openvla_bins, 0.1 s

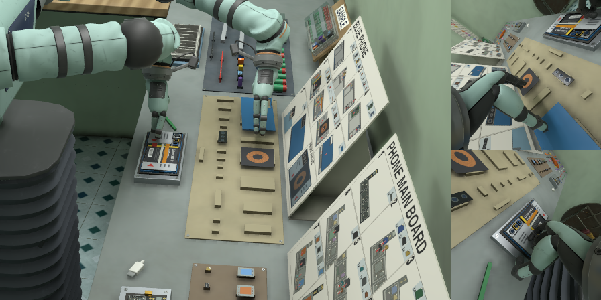R -144 -42 1666, -5 78 62, -5 62 -78, 25, tips 13 13 91, 13 65 90, 5 37 63. L 74 -68 1675, -5 86 50, 4 -50 86, 81, tips 13 9 103, 18 -87 105, 4 -89 105. Base. Camera 853, 5 -86 -52

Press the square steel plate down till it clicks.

128 129 128 128 128 128 83 128 128 128 128 128 128 128 128 128 128 128 128 128 128 128 255 128 128 128 128 128 128 128 128 128 128 128 128
